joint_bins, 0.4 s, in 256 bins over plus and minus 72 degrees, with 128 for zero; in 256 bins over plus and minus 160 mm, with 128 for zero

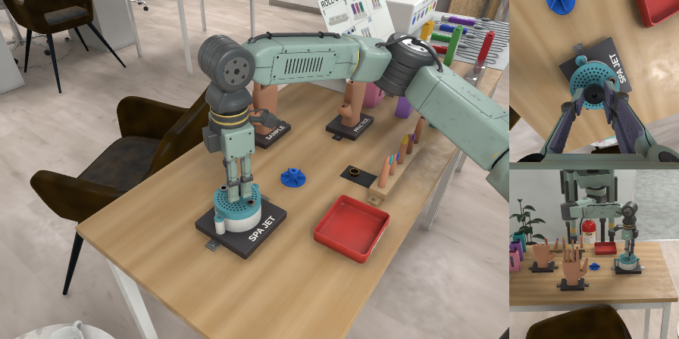R joints 43 101 -78 96 103 -101 5, 738 57 105, 0 0 -100, -77 64 0, 32. Torso joints 600. Base. Camera 462 513 579, 35 -69 -64, -90 -44 -3

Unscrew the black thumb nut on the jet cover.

128 128 128 128 128 128 50 0 129 128 128 128
